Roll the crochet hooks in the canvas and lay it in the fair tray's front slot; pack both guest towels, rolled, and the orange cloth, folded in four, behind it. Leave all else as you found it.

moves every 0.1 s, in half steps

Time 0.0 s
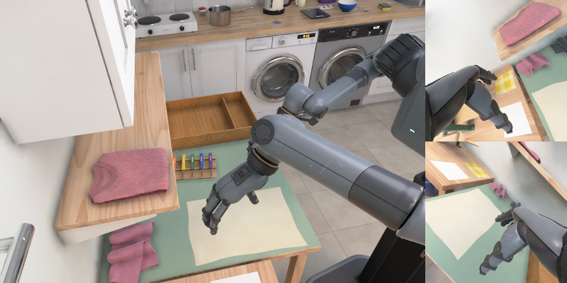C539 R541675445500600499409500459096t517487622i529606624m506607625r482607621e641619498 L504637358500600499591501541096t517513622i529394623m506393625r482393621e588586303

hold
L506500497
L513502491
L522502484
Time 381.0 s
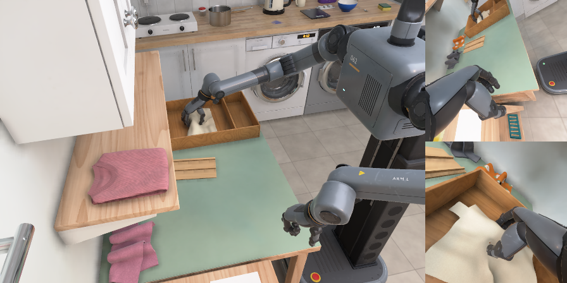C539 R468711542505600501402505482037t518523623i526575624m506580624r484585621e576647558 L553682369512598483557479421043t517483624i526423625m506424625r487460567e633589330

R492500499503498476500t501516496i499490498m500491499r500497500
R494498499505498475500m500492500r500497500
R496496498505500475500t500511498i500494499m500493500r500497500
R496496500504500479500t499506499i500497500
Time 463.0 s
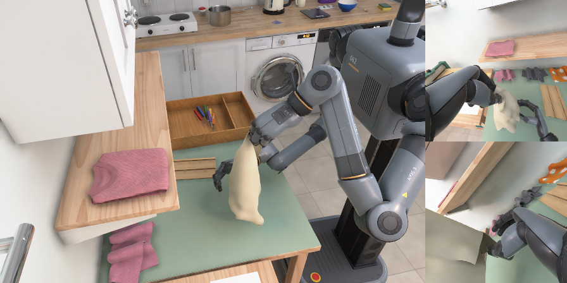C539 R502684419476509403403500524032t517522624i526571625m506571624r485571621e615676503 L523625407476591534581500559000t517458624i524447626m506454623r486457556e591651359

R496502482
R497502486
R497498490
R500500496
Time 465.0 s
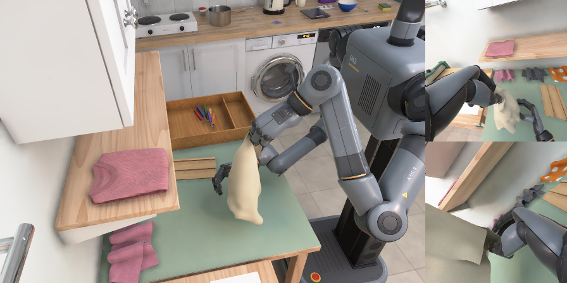C539 R502685416476509403403500525020t517531622i525566624m506568624r486567621e614675499 L523625407476591534581500559000t517458624i524447626m506454623r486457556e591651359

Rt500504500i500496500m500498500
Rt500497501i500501501m500499500
Rt499500500i500501500r500496500
Rt500506498i500497499m500497499r501494500
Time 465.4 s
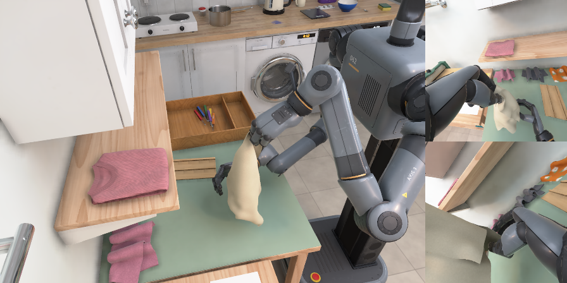C539 R502685416476509403403500525021t517529623i525566624m506567624r486564621e614675499 L523625407476591534581500559000t517458624i524447626m506454623r486457556e591651359

Rt500503500i500496500m500496500r500497500
Rm500496500r500499500
Rt500497501i500501500m500501500r500499500
Rt501506499i500497499m500498500r500497500
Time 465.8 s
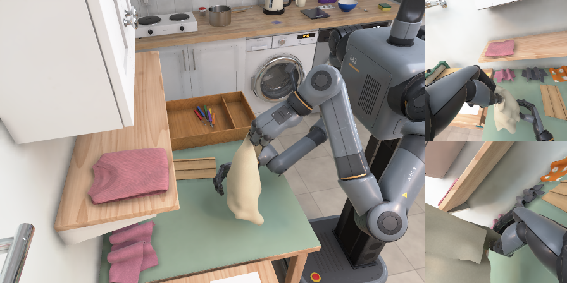C539 R502685416476509403403500525015t517532623i525563624m506564624r486562621e614675499 L523625407476591534581500559000t517458624i524447626m506454623r486457556e591651359

Rt500502500i500497500m500496500r500498500
Rt500503499i500498500m500499500r500498500
Rt499498501i500501501m500499500r500500501
Rt500501500i500499500r500497500
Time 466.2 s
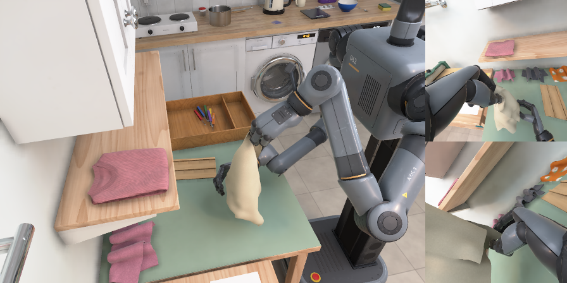C539 R502685416476509403403500525011t517534623i525561625m506562624r486560621e614675499 L523625407476591534581500559000t517458624i524447626m506454623r486457556e591651359

Rt501508498i500495498m500497499
Rt500499500i500499500m500501500r500500499
Rt500502500i500499500m500499500r500498500
Rt499496502i500502501m500500501r500501500
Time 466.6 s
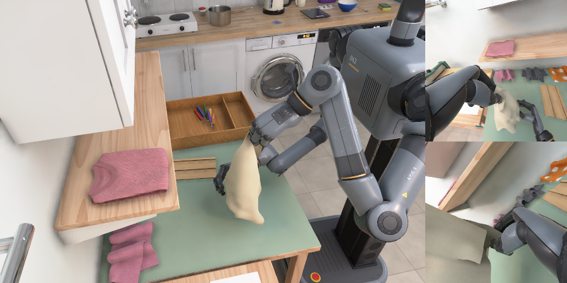C539 R502685416476509403403500525006t517537623i525559624m506561624r487557621e614675499 L523625407476591534581500559000t517458624i524447626m506454623r486457556e591651359

Rt500499500i500501500m500500501r500498500
Rt501507498i500495499m500498499r500498500
Rt500501500i500498500m500496500r500501500
Rt500505499i500498499m500498499r500499500
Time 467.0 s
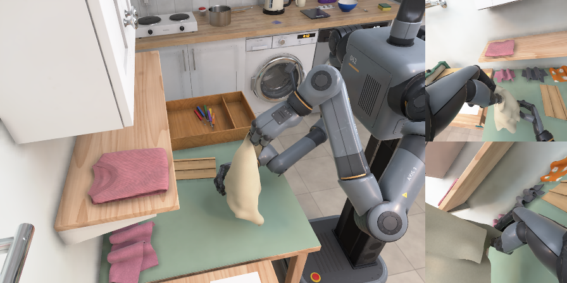C539 R502685416476509403403500525002t517539622i524556624m506558624r487557621e614675499 L523625407476591534581500559000t517458624i524447626m506454623r486457556e591651359

Rt501510497i500496499m500497499r500498500
Rt500499500i500501500m500499500r500499500
Rt500503499i500498500m500498500r500497500
Rt501510496i499493498m500496499
Rt502514495i499491497m500496498
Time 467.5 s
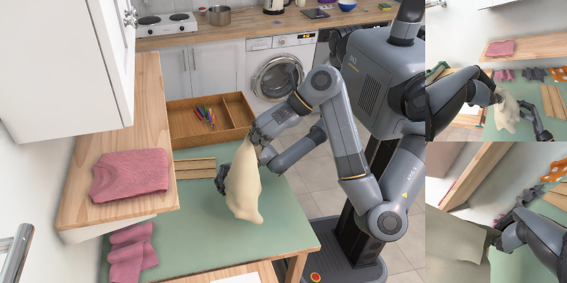C539 R502685416476509403403500525000t517543621i524556624m506555624r487553621e614675499 L523625407476591534581500559000t517458624i524447626m506454623r486457556e591651359

Rm500497499
Rm500497499r500499500
hold
Rt502511495i499490496r500499500
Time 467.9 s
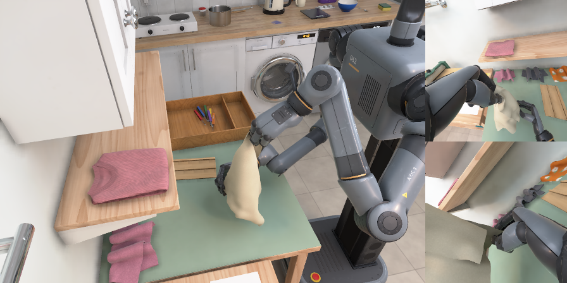C539 R502685416476509403403500525000t517545621i524556624m506553623r487552621e614675499 L523625407476591534581500559000t517458624i524447626m506454623r486457556e591651359

Rr500499500
hold
Ri499491497
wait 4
R498498500502498500500 L502500498
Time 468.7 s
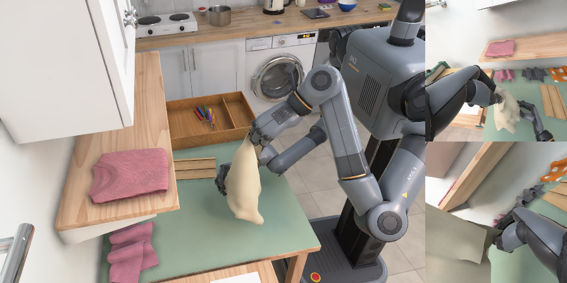C539 R502685416476509403403500524000t516545621i524555624m506553623r487551621e614675499 L523625407476591534581500559000t517458624i524447626m506454623r486457556e591651359

R496496500504496502500 L501502494502502500500
R492492501504494502500 L501504490502504502500e517514504
R490490499506492501500 L501506488502506502500e518522514
R488486499510488503500 L500508484502508502500e518528520
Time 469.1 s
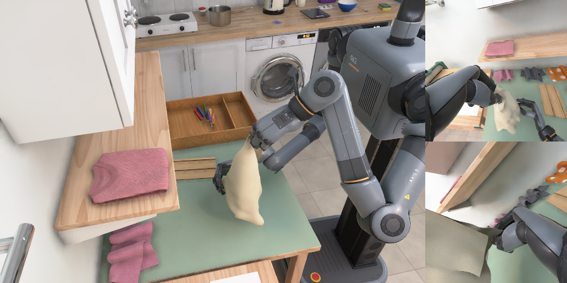C539 R500683416481513403402498519000t516545621i524555624m506553623r487551621e608676505 L523626405476590537583499555000t517458624i524447626m506454623r486457556e594654361

R486484499512486503500 L500508480502508502500e521530524
R484480500514484503500 L501510476504508502500e526530521
R482480500514482503500 L501512474504510504500e530526515
R480478498515482505500 L501512474504510504500
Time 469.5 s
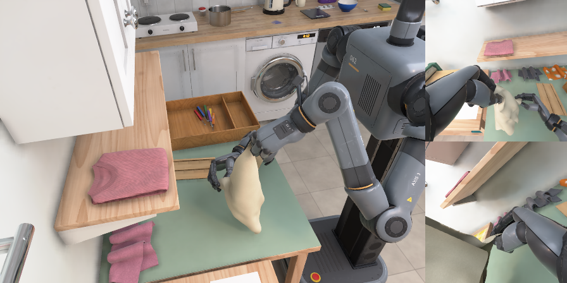C539 R497680416493523403400495506000t516546621i524555624m506553623r487551621e591673520 L523628400477588541587499549000t517458624i524447626m506454623r486457556e600660365

R479478496517482504500 L503512472504510504500
R482478498517482504500 L503512472504512504500
R480478498517482504500 L503512474504512504500
R480478498516482502500 L503512474504512502500
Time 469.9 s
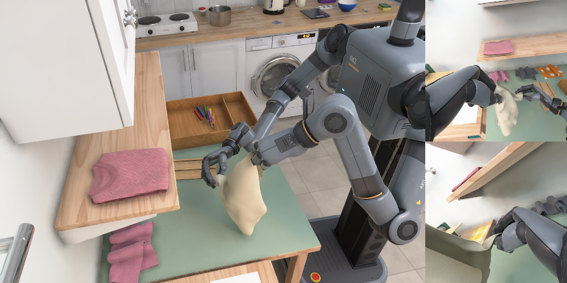C539 R493675415505535407401492492000t516546620i524555624m506553623r487551621e571662532 L524631394479586546591500541000t517458624i524447626m506454623r486457556e607663365

R482478498516480502500 L505512473504510502500
R481478496517480504500 L505514473504510504500
R481478496517482504500 L507514475504510504500
R486476497517482504500 L511512475504508502500
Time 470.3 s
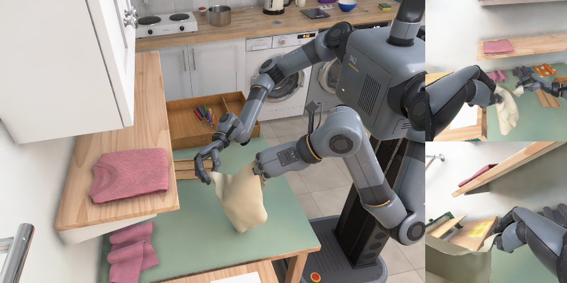C539 R490671415517547413403491477000t516546620i524555624m506554623r487551621e554644536 L525634388481584550594500534000t516458624i524447626m506453624r486457556e612666366

R486474497515482508500i499491496 L512512477504508500500
R487472495513484511500 L512514477502508500500
R491472495511484513500 L514516476502508500500
R493472495512482515500 L516516476504508500500
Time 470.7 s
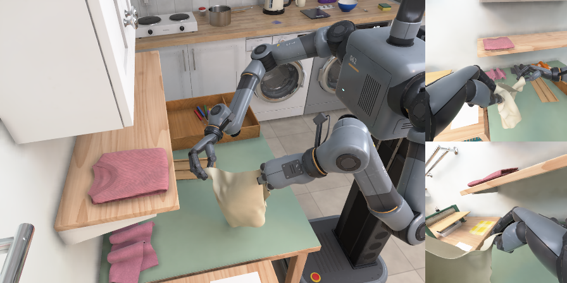C539 R487666414523556421408486464000t516546620i524555624m506554623r487551621e545628536 L528637383485583553596499528000t516458624i524447626m506453624r486457556e617667367

R493472493512482515500 L514514476504508502500
R493470493512484515500 L514514476502508502500
R493472495512484515500 L514516476502506500500
R493472495511482513500 L516516476502506500500
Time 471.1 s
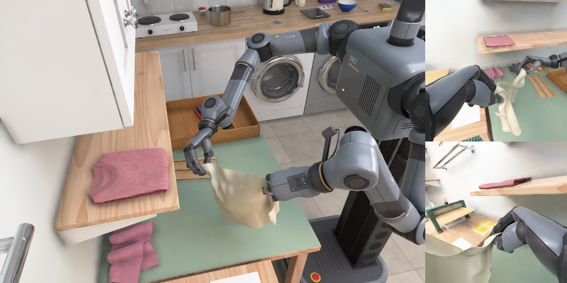C539 R486660413525566429415479451000t516547620i524555624m506554623r487551621e540615533 L531640378487582556597499523000t516458624i524447626m506453624r486457556e621668368

R493472495511482513500 L516516478502508502500
R493472495512484515500 L514514478504508502500
R495472492512484515500 L514514476504508500500
R493472493512484515500 L516514476502508500500
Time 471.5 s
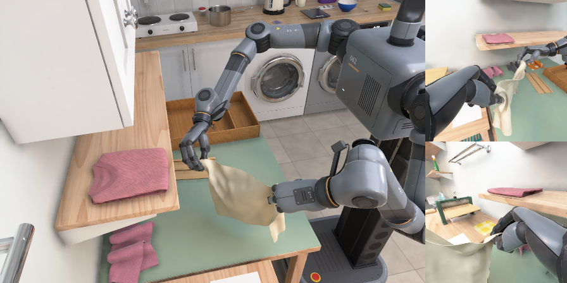C539 R484654412526574438425476439000t516547620i524555624m506554623r487551621e537604529 L534643373490580559599500517000t516458624i524447626m506453624r486457556e624669369

R493472493511484513500 L514516476502508500500
R495474494511484513500 L512514481502506500500
R496478496509486511500 L512512483502506502500
R498482496507490509500 L511508487502506502500
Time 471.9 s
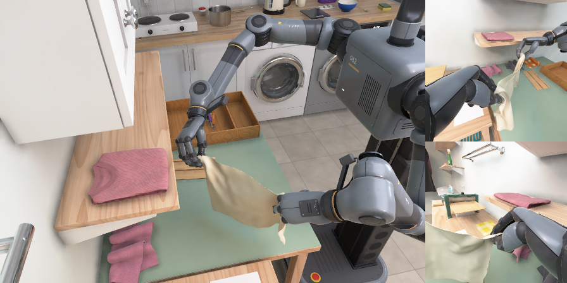C539 R483650411525581447434474429000t516547620i524555624m506554623r487551621e536595524 L537646369492579560599500512000t516458624i524447626m506453624r486457556e627669369

R498484498507492507500 L507506489502504500500
R498488498505492506500 L505506489
R498492498502494504500 L503504494500502500500e513494491
L502502498e511494491
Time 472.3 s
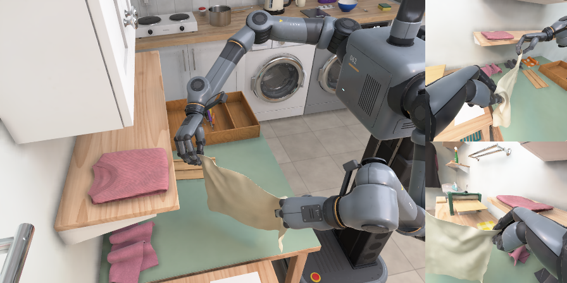C539 R483647411525583451439474425000t516547620i524555624m506554623r487551621e535592522 L538647367494579561599500510000t516458624i524447626m506453624r486457556e628668368

Le504498496
hold
hold
hold
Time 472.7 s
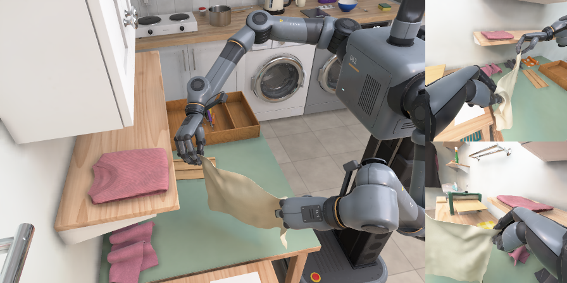C539 R483647411525583451439474425000t516547620i524555624m506554623r487551621e535592522 L538648367494579561599500510000t516458624i524447626m506453624r486457556e629668368

hold
hold
hold
hold
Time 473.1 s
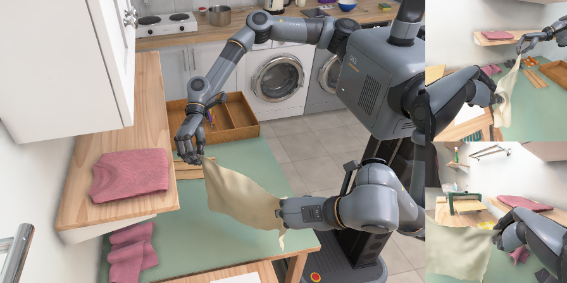C539 R483647411525583451439474425000t516547620i524555624m506554623r487551621e535592522 L538648367494579561599500510000t516458624i524447626m506453624r486457556e629668368

hold
hold
hold
hold
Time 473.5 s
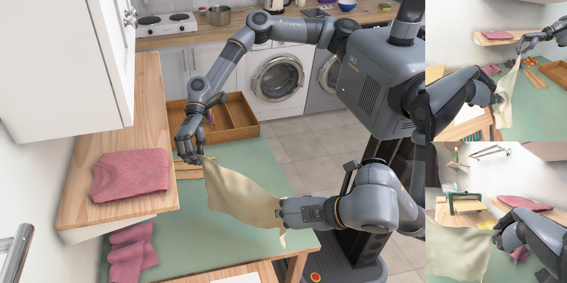C539 R483647411525583451439474425000t516547620i524555624m506554623r487551621e535592522 L538648367494579561599500510000t516458624i524447626m506453624r486457556e629668368

hold
hold
hold
hold
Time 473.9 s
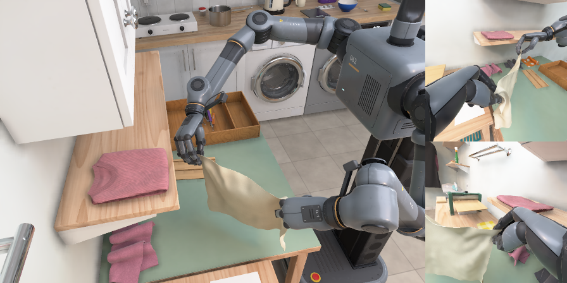C539 R483647411525583451439474425000t516547620i524555624m506554623r487551621e535592522 L538648367494579561599500510000t516458624i524447626m506453624r486457556e629668368

hold
Le511494489
Le536478464
Le556460442
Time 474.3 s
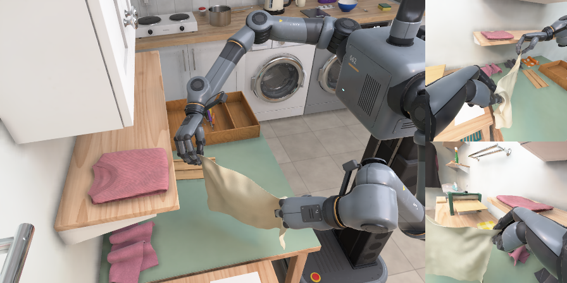C539 R482648411525583451439474425000t516547620i524555624m506554623r487551621e535592522 L538648367494579561599500510000t516458624i524447626m506453624r486457556e632666364

Le562450437
Le558442440
Le552436442
L500498500e549430445
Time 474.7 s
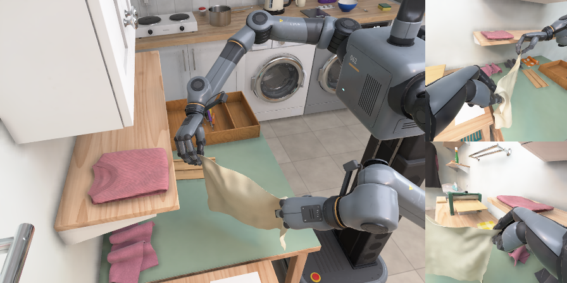C539 R483648411525583451439474425000t516547620i524555624m506554623r487551621e535592522 L538648367494579561599500510000t516458624i524447626m506452624r486457556e645653350

Le543424449
Le538420456
Le532416460
Le527412465
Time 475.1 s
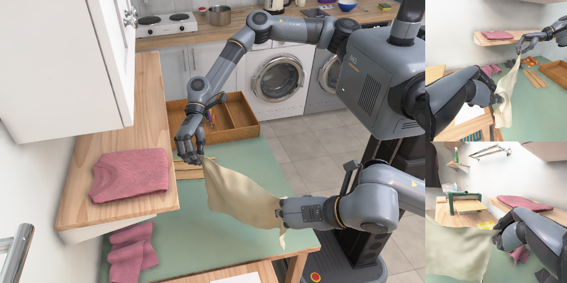C539 R483647411525583451439474425000t516547620i524555624m506554623r487551621e535592522 L538648367494579561599500510000t516458624i524447626m506452624r486457556e653636340

Le521410470
Le511410475
Le508416481
L500500502
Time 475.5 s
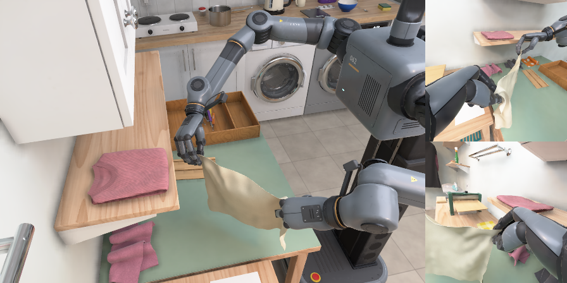C539 R483647411525583451439474425000t516547620i524555624m506554623r487551621e535592522 L538648367494579561599500510000t516458624i524447626m506452624r486457556e656616334

hold
hold
hold
hold
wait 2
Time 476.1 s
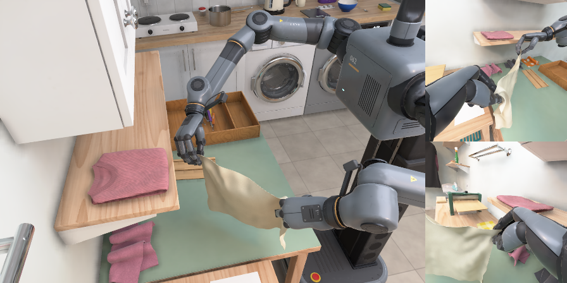C539 R483647411525583451439474425000t516547620i524555624m506554623r487551621e535592522 L538648367494579561599500510000t516458624i524447626m506452624r486457556e656615334

R499500494 L501500492e502496500
R501500486 L504500483
R502500478500498502500 L508500477502498500500
R499498474 L509500471
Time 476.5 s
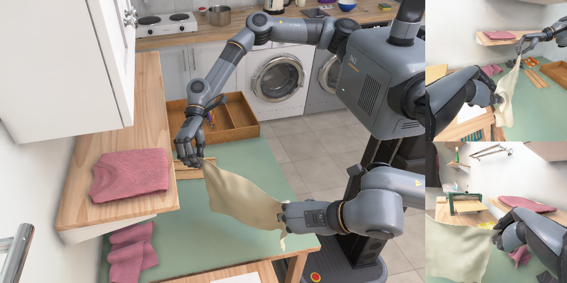C539 R483648408525584451440474425000t516547620i524555624m506554623r487551621e535592519 L539648363493578562599500511000t516458624i524447626m506452624r486457556e657615334

R499498470500498502500 L511498467502498502500
R501500468498498504500 L512498465502496502500
R501500470498496504500 L514500464502496500500
R501500472498496504500 L517500470502496500500
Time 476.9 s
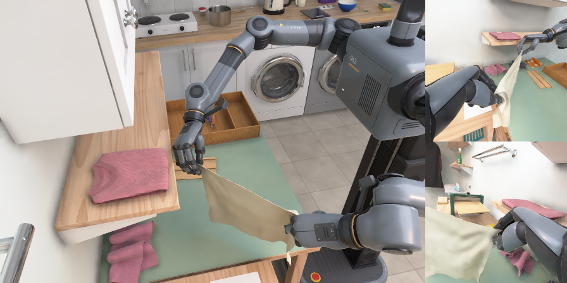C539 R483647401524584451442472423000t516547620i524555624m506554623r487551621e534594513 L542647356491577563599500514000t516458624i524447626m506453624r486457556e660619336

R501500476498496504500 L518500476502496500500
R502500482498496502500 L518500480500496500500
R501498490498496504500 L515500488502496500500
R502500496500496504500 L514500497502496500500
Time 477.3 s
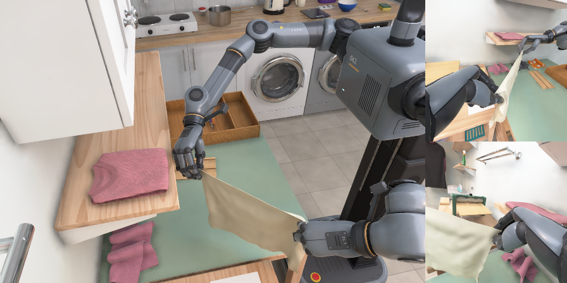C539 R483647397523584451446469422000t516547620i524555624m506554623r487551621e534596510 L545648352489577563598500517000t516458624i524447626m506453624r486457556e664621338

R501508508500496504500 L515506508500496498500e517496508
R504516518501496506500 L514514521e515490507
R507526529501496508500 L514526537500500496500e515494507
R510536539501496508500 L515538547497500494500e513496507
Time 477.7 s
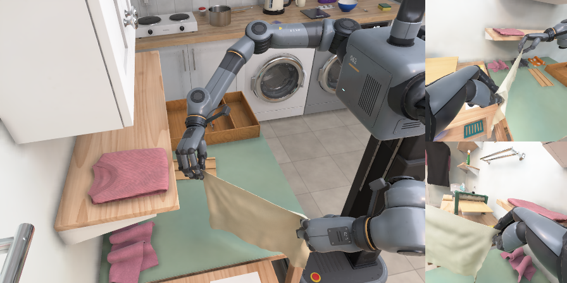C539 R484652401520586452450467420000t516547620i524555624m506554623r487551621e534598513 L549652357490577563598498519000t516458624i524447626m506453624r486457556e667620340

R509544547503496508500 L514544553498500496500e515492507
R511548547503496508500 L514546557498500496500e513494507
R511544543501496506500 L514544553498500496500e513494505
R510542541501496506500 L513542547498498496500e506490501
